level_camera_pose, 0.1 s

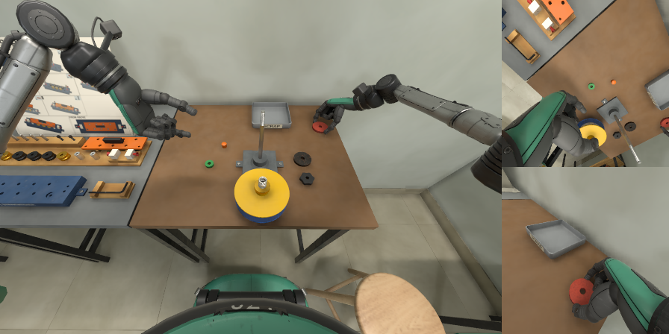R 268 434 521, -34 93 -16, -42 1 91, 33, tips 16 14 125, 15 80 125, 7 44 69, -10 40 61, -22 40 55. L -144 256 314, 91 42 1, 42 -91 1, 35, tips 15 -12 125, 15 -81 126, 6 -44 74, -10 -40 66, -22 -39 60. Base. Head 0 45. Camera 1268, 0 80 60, 100 0 0
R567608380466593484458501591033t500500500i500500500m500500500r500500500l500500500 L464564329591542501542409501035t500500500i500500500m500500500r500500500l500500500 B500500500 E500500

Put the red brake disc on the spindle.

R567609380466593483458501591018t499506500i500495500m500500499r500501498 Lt499499500
